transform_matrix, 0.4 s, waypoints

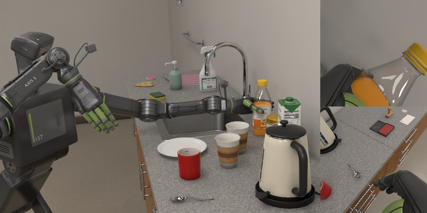R 464 -40 289, -5 62 -79, 86 -38 -35, 96, tips 15 -12 123, 21 106 124, 4 106 125, -13 107 122, -28 104 102. L 661 701 119, 98 8 -17, 8 -100 1, 96, tips 15 12 123, 21 -106 124, 4 -106 125, -13 -107 122, -28 -104 102. Camera 1398 -939 696, -60 75 -29, 79 61 -7
right matrix: 0.515 0.856 -0.049 0.464 0.690 -0.380 0.616 -0.040 0.509 -0.352 -0.786 0.289; gripper: 0.096; thumb: 0.015 -0.012 0.123; index: 0.021 0.106 0.124; middle: 0.004 0.106 0.125; ring: -0.013 0.107 0.122; little: -0.028 0.104 0.102
left matrix: 0.168 0.082 0.982 0.661 0.020 -0.997 0.080 0.701 0.986 0.006 -0.170 0.119; gripper: 0.096; thumb: 0.015 0.012 0.123; index: 0.021 -0.106 0.124; middle: 0.004 -0.106 0.125; ring: -0.013 -0.107 0.122; little: -0.028 -0.104 0.102

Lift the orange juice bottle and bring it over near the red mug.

right matrix: 0.516 0.855 -0.050 0.464 0.690 -0.380 0.617 -0.040 0.508 -0.353 -0.786 0.289
left matrix: 0.169 0.083 0.982 0.662 0.020 -0.997 0.081 0.701 0.985 0.006 -0.170 0.119; middle: 0.004 -0.097 0.125; ring: -0.012 -0.098 0.122; little: -0.028 -0.098 0.106
